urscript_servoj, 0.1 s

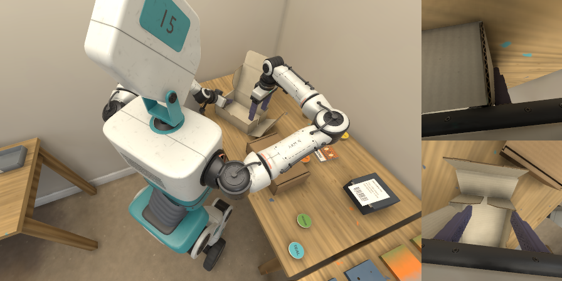R joints 101 33 -92 91 102 -88 -19, 493 -120 121, 2 11 -99, -98 21 1, 84. L joints 114 17 -144 110 -156 46 -55, 596 94 25, 77 -15 -62, 20 98 0, 9. Torso joints 260. Base. Camera -162 -337 794, 47 37 -80, 56 -83 -6
servoj([1.7609, 0.5725, -1.6003, 1.5938, 1.7727, -1.5411, -0.3296]) # right
rq_move(87) # right
servoj([1.9897, 0.2997, -2.5085, 1.9195, -2.7172, 0.8082, -0.9582]) # left
rq_move(237) # left
set_torso([0.260])
set_base([0.000, 0.000, 0.0000])

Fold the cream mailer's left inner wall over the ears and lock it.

servoj([1.8019, 0.6047, -1.5890, 1.6206, 1.8044, -1.5783, -0.0655]) # right
rq_move(93) # right
servoj([1.9766, 0.3220, -2.5096, 1.9184, -2.7519, 0.8090, -0.9565]) # left
rq_move(255) # left
